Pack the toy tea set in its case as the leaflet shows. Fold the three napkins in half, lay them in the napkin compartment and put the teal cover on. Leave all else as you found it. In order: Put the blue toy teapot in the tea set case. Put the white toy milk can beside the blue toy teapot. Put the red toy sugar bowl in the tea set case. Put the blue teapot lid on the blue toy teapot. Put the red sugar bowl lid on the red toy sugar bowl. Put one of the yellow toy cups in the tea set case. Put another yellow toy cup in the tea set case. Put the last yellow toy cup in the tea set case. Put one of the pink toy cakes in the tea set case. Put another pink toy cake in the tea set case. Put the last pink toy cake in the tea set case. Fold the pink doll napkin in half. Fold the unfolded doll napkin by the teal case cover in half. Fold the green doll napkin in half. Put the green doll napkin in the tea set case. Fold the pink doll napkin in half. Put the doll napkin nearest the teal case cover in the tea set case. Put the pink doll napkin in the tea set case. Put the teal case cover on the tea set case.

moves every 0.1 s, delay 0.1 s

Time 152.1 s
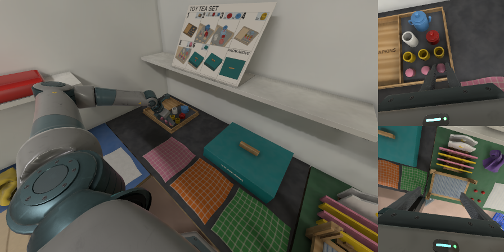C542 R617560249500600500578500437128e642510169 L471644418531589532572500431028e383556351 E538542

L500506499
L500507499
L500505499
L500504499
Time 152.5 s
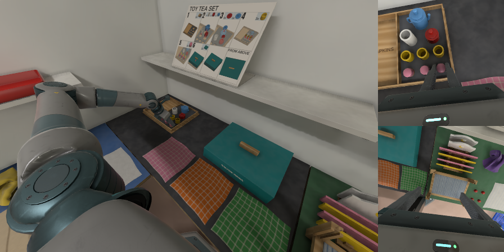C542 R617560249500600500578500437128e642510169 L471646418531589532572500431028e384556352 E538542

L500502499
hold
hold
hold
L500498499500500500510
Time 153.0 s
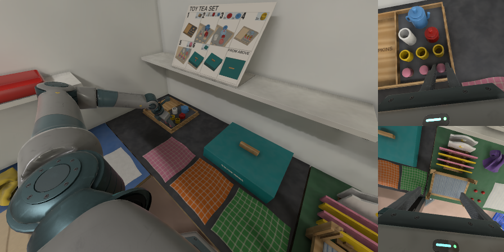C542 R617560249500600500578500437128e642510169 L471648418531589532572500431028e384556352 E538542

L500498499500500500507
hold
hold
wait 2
L498494497
